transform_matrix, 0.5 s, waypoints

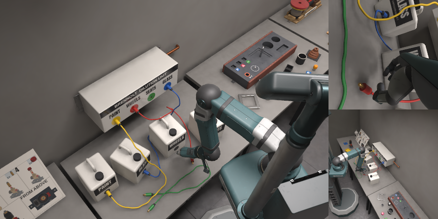R 410 204 35, 37 -20 -91, 50 87 1, 11, tips 17 28 106, 18 65 107, 6 43 74. Base. Camera -317 564 1469, 58 -18 -79, -30 -95 0
matrix: -0.785 0.496 0.372 0.410 0.454 0.868 -0.200 0.204 -0.422 0.012 -0.907 0.035; gripper: 0.011; thumb: 0.017 0.028 0.106; index: 0.018 0.065 0.107; middle: 0.006 0.043 0.074
base: 0.000 0.000 0.000

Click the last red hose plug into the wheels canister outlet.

matrix: -0.739 0.341 0.581 0.403 0.269 0.940 -0.209 0.186 -0.617 0.002 -0.787 0.019; thumb: 0.018 0.028 0.107; index: 0.018 0.065 0.108; middle: 0.007 0.043 0.074
